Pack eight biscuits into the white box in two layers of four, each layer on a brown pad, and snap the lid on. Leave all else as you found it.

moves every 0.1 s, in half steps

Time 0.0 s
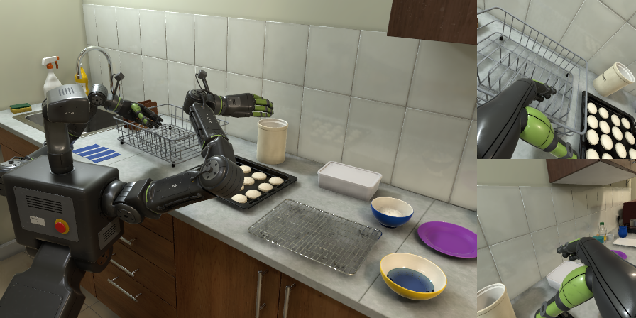C524 R515593569545553572588460474096t515488623i521606624m504606625r487607622l472604602e492609475 L421622619581548467476476406096t515512623i521394624m504394625r487393622l472396602e327653616

R498498500 L498498500
R498494500 L498496500
R498486500e500490500 L498488500e500488500
R496476499e502478500 L496476499e500478500
R496466499e502468500 L496466499e500468500
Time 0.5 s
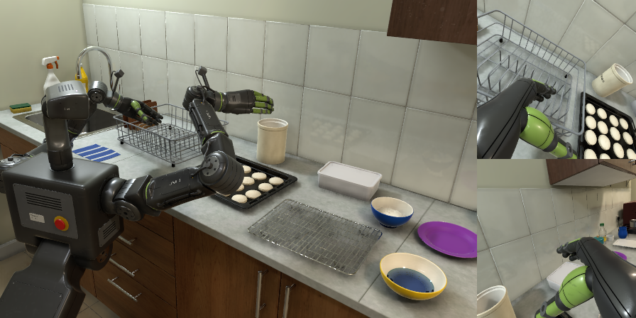C524 R515589569545553572588460474096t515488623i521606624m504606625r487607622l472604602e492607475 L421619619581549467476476406096t515512623i521394624m504394625r487393622l472396602e327650616

R498458500e500460500 L498458500e500460500
R498448500e498454500 L498448500e502452500
R496442499e496450501 L498444500e504448501
R496450501e498456502 L498450500e502454500
R498458500e500462500 L498460500e500462500
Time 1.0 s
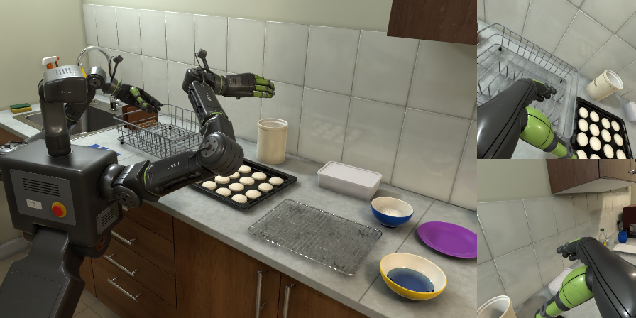C524 R515576569545553572588460474096t515488623i521606624m504606625r487607622l472604602e492594475 L421606619581549467476476406096t515512623i521394624m504394625r487393622l472396602e328638616

R498460500e502464498 L498462500e500462500
R496458499e502460500 L498458500e500460500
R496456499e500458500 L496456499e500458500
R496458499e500460500 L496458499e500460500
R496456499e500462500 L496458499e500460500
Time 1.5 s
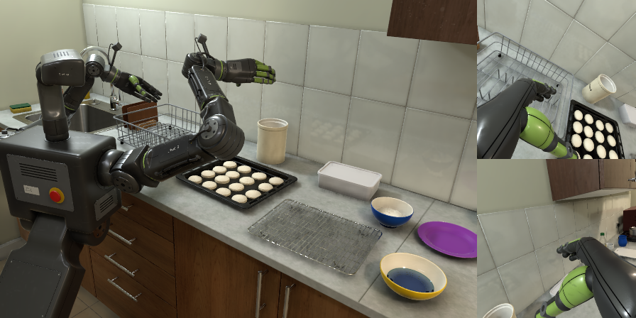C524 R515565569545553572588460474096t515488623i521606624m504606625r487607622l472604602e492583475 L421595619581549467476476406096t515512623i521394624m504394625r487393622l472396602e328627616

R498458500e502464500 L498460500e500462500
R498458498e500462500 L498458500e502462500
R498460498e502464498 L498460500e500462500
R496456499e500460500 L496458499e500460500
R496458499e500460500 L496460499e500462500
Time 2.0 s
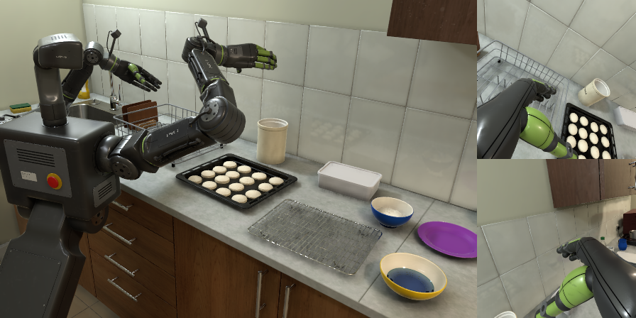C524 R515554569545553572588460474096t515488623i521606624m504606625r487607622l472604602e492573475 L422584620581549467476476406096t515512623i521394624m504394625r487393622l472396602e328616616

R496458499e502462500 L496458499e500460500
R496458497e502462500 L496458497e500460500
R496458497e502462500 L496458497e500460500
R496460497e502462500 L496462497e500462500
R496468499e504466499 L496468499e498468500
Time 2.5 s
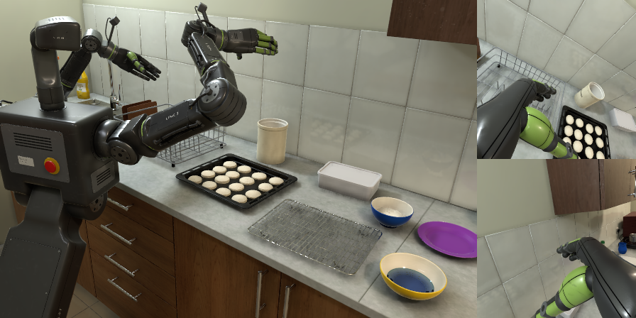C524 R515545569545553572588460474096t515488623i521606624m504606625r487607622l472604602e492562475 L421574619581549467476476406096t515512623i521394624m504394625r487393622l472396602e327605616

R496478499e504476499 L498478500e498478500
R496488499
L496496497
hold
hold
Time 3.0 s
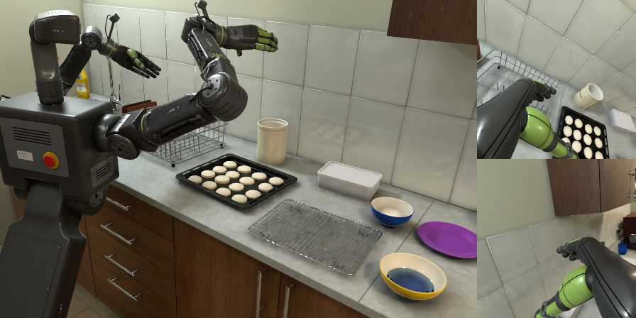C524 R515542569545553572588460474096t515488623i521606624m504606625r487607622l472604602e492559475 L422572619581549467476476406096t515512623i521394624m504394625r487393622l472396602e327602616

R496496497
hold
Rt500497499i500504498m500501499
Rt500490495i500512494m500508496r500504498l500502499
Rt500483490i500520488m500515491r500510494l499507495
Rt501480486i500522484m500519487r500519487l499511491
Rt501486488m500513490r500519486l498517484
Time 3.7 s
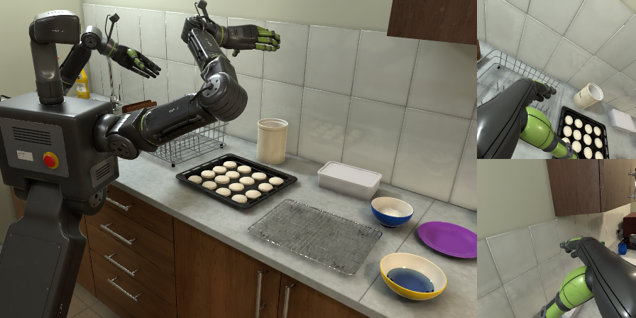C524 R515542569545553572588460474096t515474616i521618618m504617619r487614618l472608600e492559475 L422572620581549467476476406096t515512623i521394624m504394625r487393622l472396602e327602616

Rt500492492i500507491m500510491
Rt498497497r500506494
Rt499499499l499506494
Rr500501499
R501498496l499503496
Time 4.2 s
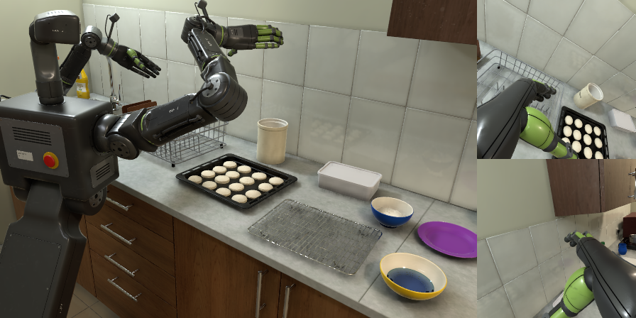C524 R515542569545553572588460474096t515464606i521630607m504630608r487630604l470624585e492559475 L422572620581549467476476406096t515512623i521394624m504394625r487393622l472396602e327602616

R512504492500502502500
R528512485498502508500
R543520478496504511500
R558532475493504515500e519546496
R568546477492502519500e523556499
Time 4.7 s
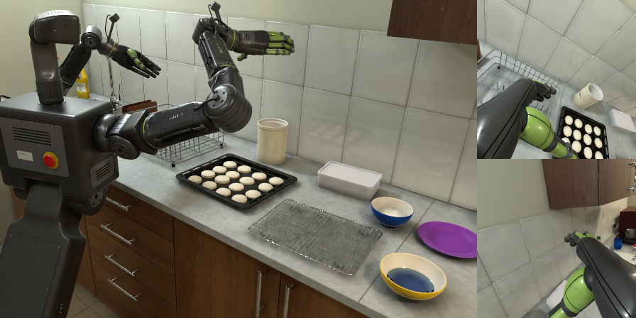C524 R525548565542559569590466473096t515464606i521630607m504631608r487631604l469625583e496567474 L422572620581549467476476406096t515512623i521394624m504394625r487393622l472396602e327602616

R571564482489498522500e527570506
R571580490487496524500e530578514
R566594505483490525500
R556604526481484525500
R539612549479476524500e527582559
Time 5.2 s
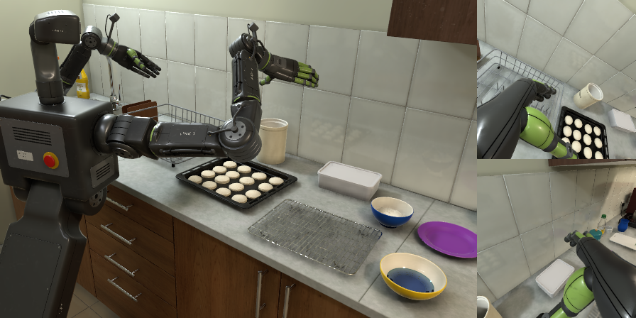C524 R543572565521576562598485484096t515464606i521630607m504631608r487631604l469625583e504588480 L422572619581549467476476406096t515512623i521394624m504394625r487393622l472396602e327602616

R518612569475470521500e523578576 Le502500502
R498608589474462519500e518568590
R475590609473456511500e511552604
R455578619473452505500e504538611
R438558624474450499500e495522611
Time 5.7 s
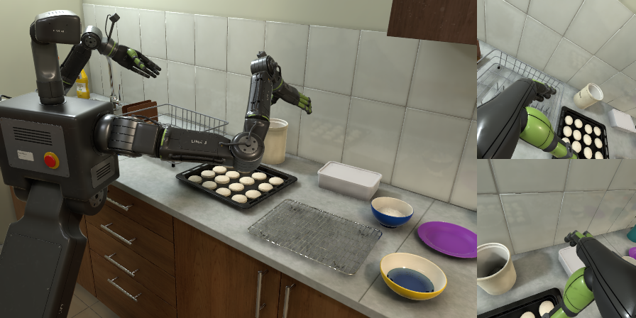C524 R540600591490590542597500523096t515464606i521630607m504631608r487631604l469625583e507604506 L422572620581549467476476406096t515512623i521394624m504394625r487393622l472396602e327602616

R426538622475448495500e488508610
R419520614476448489500e482490607
R418506602479452483500e478480598
R421494588481456482500e474474585
R425488575484460480500e472474576
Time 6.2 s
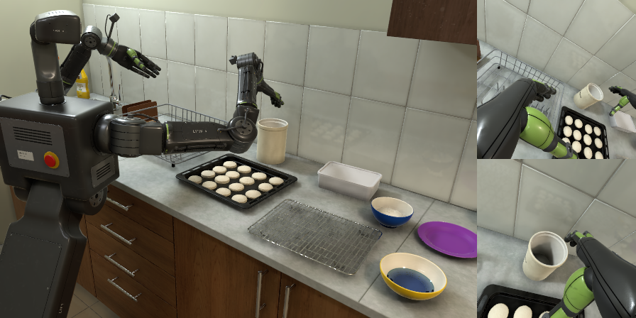C524 R520607620487598514576501565096t515464606i521630607m504631608r487631604l469625583e502601533 L421572620581549467476476406096t515512623i521394624m504394625r487393622l472396602e327602616

R437482560486466481500e473472564
R448480546490474482500e475476550
R459480532493480486500e479480541
R469486520494486491500e484484527 Le500498500
R483492511497494493500
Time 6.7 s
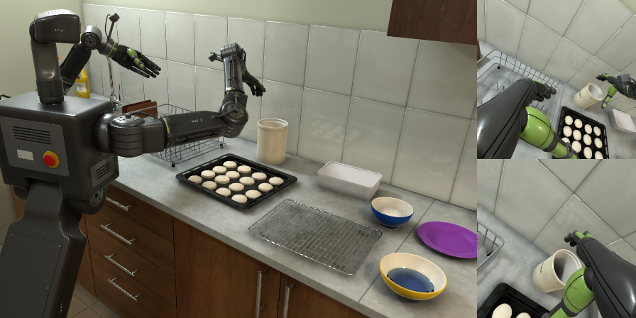C524 R507603632500600501559499581096t515464606i521630607m504631608r487631604l469625583e496595546 L421571620581549467476476406096t515512623i521394624m504394625r487393622l472396602e327602616

hold
hold
hold
hold
hold
R495496497
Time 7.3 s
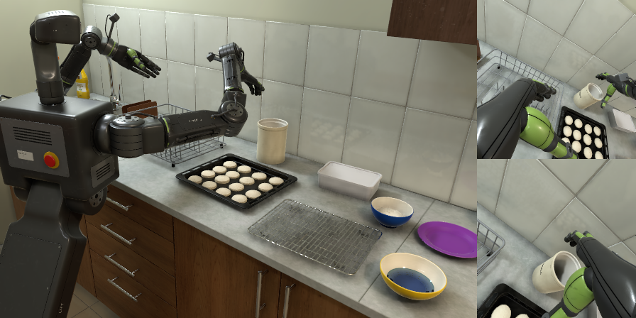C524 R507602632501600502558498581096t515464606i521630607m504631608r487631604l469625583e496594546 L422572620581549467476476406096t515512623i521394624m504394625r487393622l472396602e327602616

hold
R495496497
hold
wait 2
B499498500
B497493500
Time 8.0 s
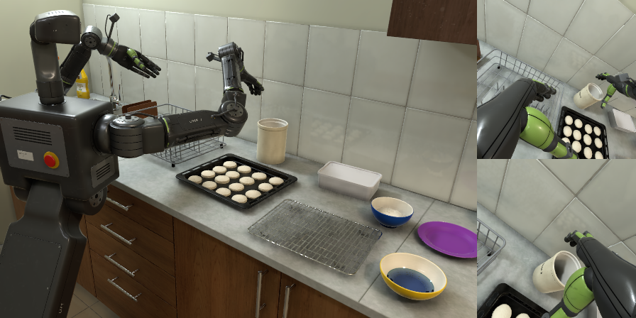C524 R506602632501600501559498581096t515464606i521630607m504631608r487631604l469625583e496594546 L422572620581548467476476406096t515512623i521394624m504394625r487393622l472396602e327602616

B494486501
B491478502
B487471502
B484464502
B482459502
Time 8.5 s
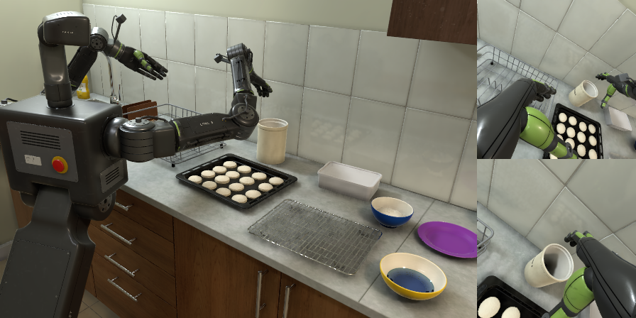C524 R516602624501600501558498581096t515464606i521630607m504631608r487631604l469625583e507594537 L431572611581548467477476406096t515512623i521394624m504394625r487393622l472396602e337602607

B480453503
B478449503
B476445503
B475442503
B474439504
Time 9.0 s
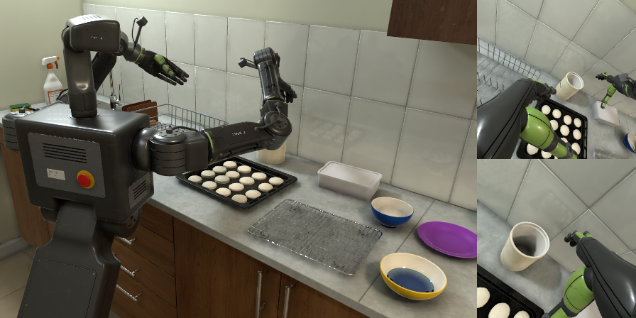C524 R538602605501600501557498582096t515464606i521630607m504631608r487631604l469625583e530594519 L454572591582548468478476406096t515512623i521394624m504394625r487393622l472396602e359602586

B473438504
B473438503
B474439503
B475441504
B475443504
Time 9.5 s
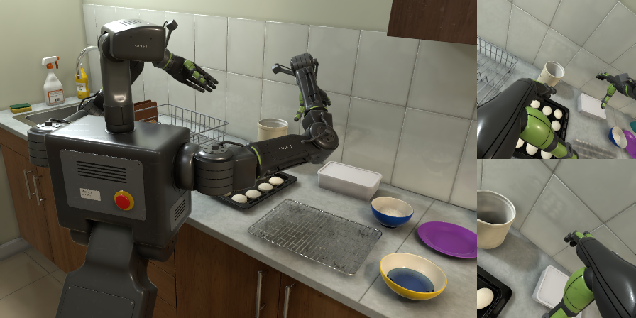C524 R565602583501600502556498583096t515464606i521630607m504631608r487631604l469625583e557594497 L481572568582549470479476405096t515512623i521394624m504394625r487393622l472396602e386602562

B477446503
B479451503
B481456503
B483461502
B486467502
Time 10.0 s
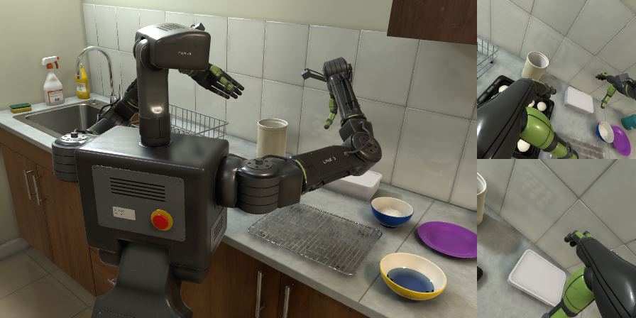C524 R586602567501600502555498583096t515464606i521630607m504631608r487631604l469625583e579594481 L502572551582549471480476405096t515512623i521394624m504394625r487393622l472396602e407602544

B489474501
B492482501
B495489501
hold
hold
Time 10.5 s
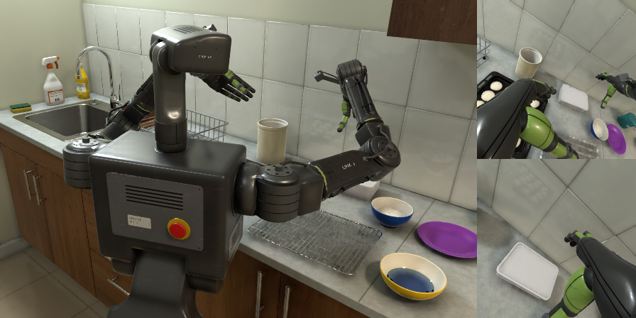C524 R593602562501600502555498584096t515464606i521630607m504631608r487631604l469625583e586594476 L509572545582549471481476405096t515512623i521394624m504394625r487393622l472396602e414602538

hold
hold
hold
hold
hold
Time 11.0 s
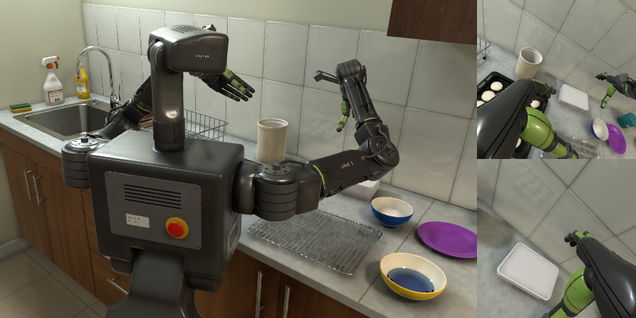C524 R593602562501600502555498584096t515464606i521630607m504631608r487631604l469625583e586594475 L509572545582549471480476405096t515512623i521394624m504394625r487393622l472396602e414602538

hold
hold
R501514504t500501501i500499501m500500501r500498502l501498502 L496498499
R510534512t500506504i500496502m500498501
R518560522t500501501i500499501m500499501r500498502
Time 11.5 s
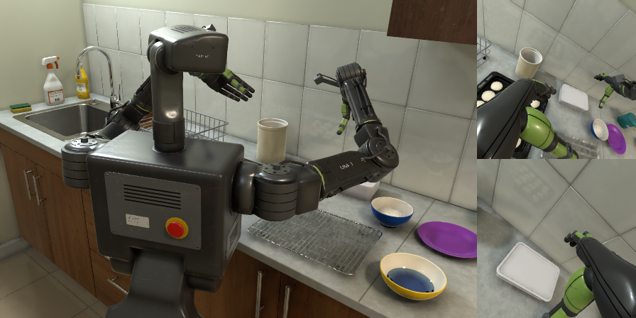C524 R594606563501600501555498584096t515465608i521628608m504630608r487629606l470623585e586596476 L508572545582549471480476405096t515512623i521394624m504394625r487393622l472396602e414602538

R522580533t500508505i500496503m500497501
R525592538t500516509i500491505m500494502
R527592538t500498498i500501499m500501500
R525590536t500501501i500499500m500499501
R524586533t500490495i500505498m500502501l500499502
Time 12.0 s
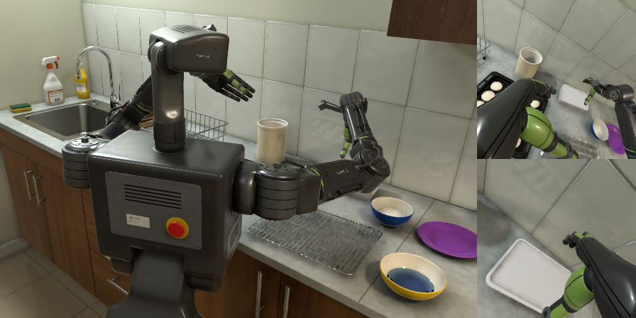C524 R601630574501600501555499584096t515471611i521625610m504628610r487628607l470623585e583605479 L509572545582549471481476405096t515512623i521394624m504394625r487393622l472396602e414602538

R519566526t500495497m500500501
R511542517l500500501
R503518507l500501499
hold
hold
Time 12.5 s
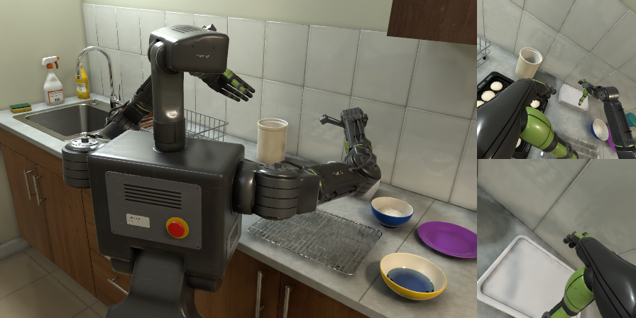C524 R605642578501600501555498584096t515466609i521627609m504628611r487628607l470623586e580609482 L509572545582549471481476405096t515512623i521394624m504394625r487393622l472396602e414602538

R498496498
hold
R496498499
R495508497
R495522495
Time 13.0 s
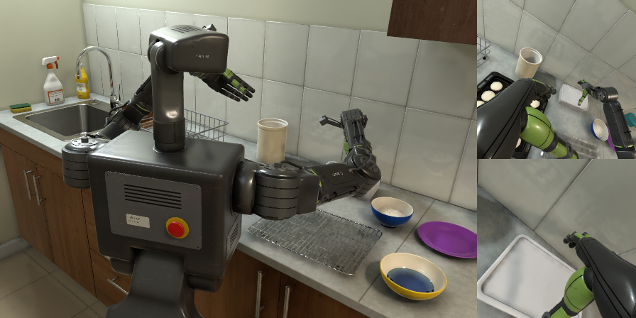C524 R604643578501600501555498584096t515466609i521627609m504628611r487628607l470623585e580609482 L509572545582549471480476405096t515512623i521394624m504394625r487393622l472396602e414602538

R495536495
R495542495500502500500e499514496
R495536495
R496524497 L496498497
R496516497
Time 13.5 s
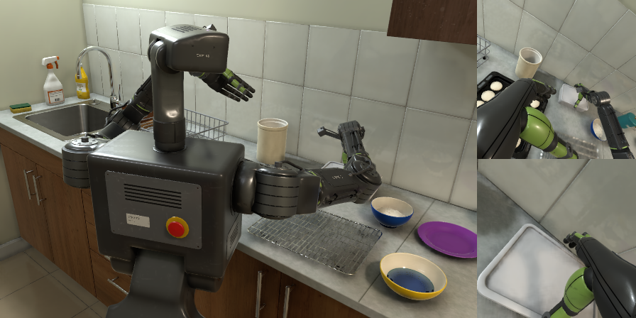C524 R604653578501600501555498583096t515466609i521627609m504628611r487628607l470623585e580613480 L509572545582549471480476405096t515512623i521394624m504394625r487393622l472396602e414602538

R496510497
hold
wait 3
Rt500503503i500494505m500494505r500494505l502495506
Rt500510508i500488509m500488509r500488509l502489511
Rt500511508i500487509m500488509r500488509l502489510
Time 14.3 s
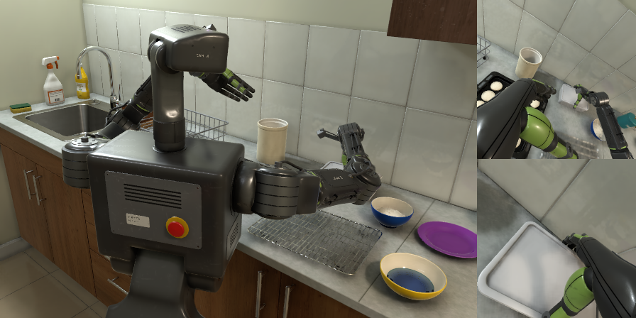C524 R604654577501600501555498583096t515469611i521622614m504622615r487623611l471618591e580614480 L509572545582549471481476405096t515512623i521394624m504394625r487393622l472396602e414602538

Rt501503503i500497502m500499500r500495503l501496503
R496500497t500502501i500500499m500502497r500499500
Rt500505502i500499499r500499500
Rt499506502m500500499r501500500
Rt499507504i500493504m500496502l500498502
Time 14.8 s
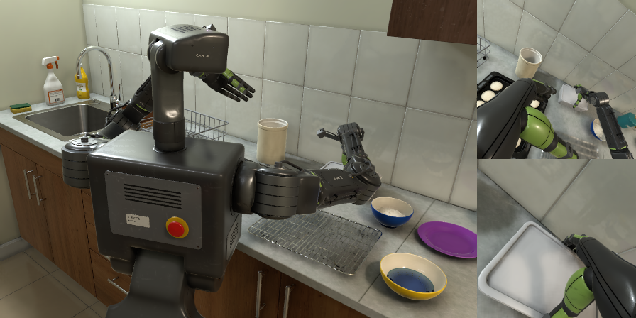C524 R604654577501600501555498583096t516474614i521622614m504622615r487621613l472614594e580614480 L509572545582549471480476405096t515512623i521394624m504394625r487393622l472396602e414602538

Rt498506503i500490505m500494503r500497501l500497503
Rm500493503r500496502
Rm500495502r500497501
R495498495i500492504
R491498492
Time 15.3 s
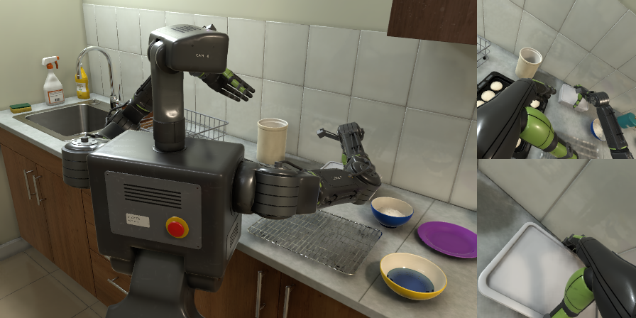C524 R604654577501600501555498583096t515473614i521620615m504620616r487621613l472611597e580614480 L509572545582549471481476405096t515512623i521394624m504394625r487393622l472396602e414602538

R484498487
R477498481
R472500476500502500500
R469500473
R465498472500502502500t499504502i500490504m500494502
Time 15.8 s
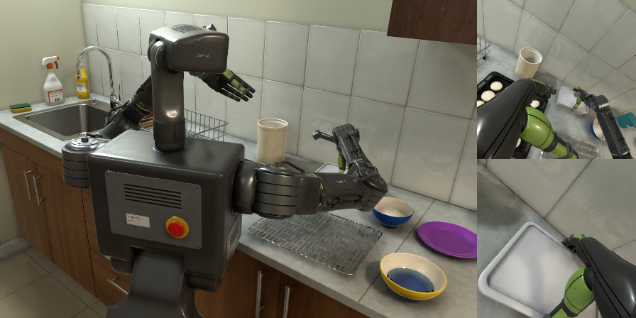C524 R599654573501600502556498583096t515474615i521621615m504621616r487621613l472611597e584616475 L509571545582549471480476405096t515512623i521394624m504394625r487393622l472396602e414602538

R465498472
R465500472500502500500
R465500472
R467498473498502500500
R469498473498504500500
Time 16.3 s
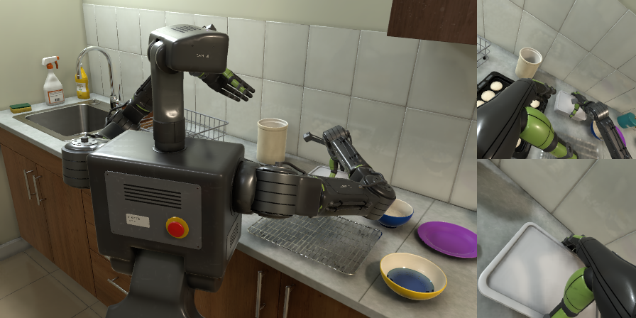C524 R590654566501600501558498582096t515474615i521620615m504621616r487621613l472611597e586618469 L509572545582549471480476405096t515512623i521394624m504394625r487393622l472396602e414602538

R476500479
R484500487
R491498492
R495500497
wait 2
R498498500t500503501i500493504m500495502
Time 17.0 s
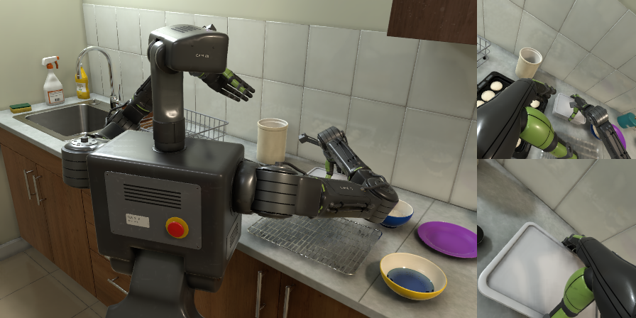C524 R587654562501600501559498581096t515474615i521620615m504621616r487621613l472611597e587619467 L509572545582549471480476405096t515512623i521394624m504394625r487393622l472396602e414602538

R498494500t500501501i500498502m500498501r500499500
R498488500t500499499i500501499m500501499r500501499l500501499
R496480499t499496497i500503497m500503497r500503497l500503497
R496464499t499494495i500504495m500505495r500505496l500505496
R496452499t500494495i500506495m500506495r500506495l498510491e502478509
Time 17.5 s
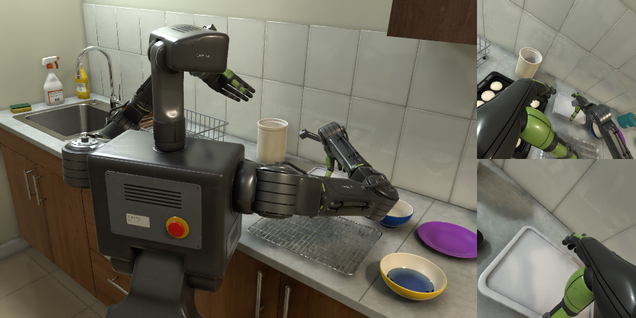C524 R587649563501600501559499581096t515468611i521624611m504625613r487625609l472616593e587618468 L509572545582549471480476405096t515512623i521394624m504394625r487393622l472396602e414602538

R498458500t500496496i500504497l498509491
R498472498
R498486500
R498492500
hold
hold
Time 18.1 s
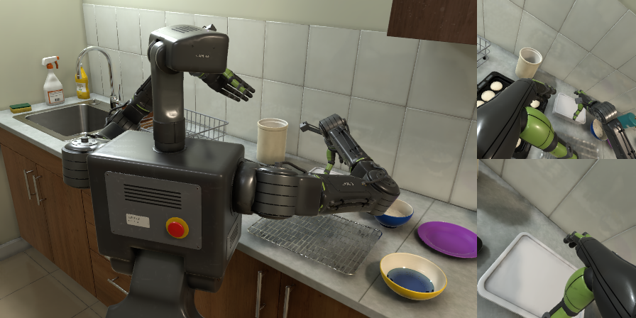C524 R587644563501600501559499581096t515466608i521628609m504628610r487628607l470622587e588615469 L509572545582549471480476405096t515512623i521394624m504394625r487393622l472396602e414602538

hold
Lr500502500
Li501500500m501500500r500520501l501508504
Li502500500r501551487l503537506
Li502500500m502500500r502562457l507561486
Lr502541448l506553460
